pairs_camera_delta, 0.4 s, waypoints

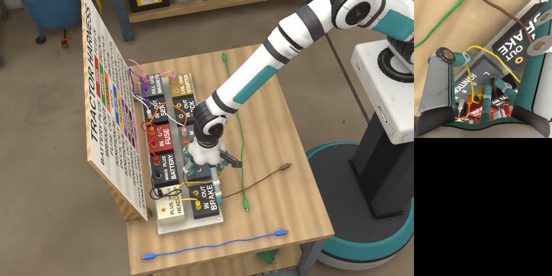R -4 87 1273, -4 55 83, -100 -1 -4, 64, tips 0 -42 146, 113 -37 129, 12 37 144, -13 38 144, -113 -36 129. Base. Camera 1171, -5 -55 -84

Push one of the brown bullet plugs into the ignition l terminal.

position x=+3 y=+0 z=+0 rotation rx=+0.2 ry=+0.0 rz=+0.2 grip=-9 thumb thumb_x=+0 thumb_y=+2 thumb_z=+1 index index_x=+0 index_y=+0 index_z=+0 middle middle_x=+2 middle_y=-6 middle_z=+2 ring ring_x=-5 ring_y=-8 ring_z=+2 little little_x=+1 little_y=+0 little_z=+1 | base forward=+0 left=+0 turn_left=+0.0
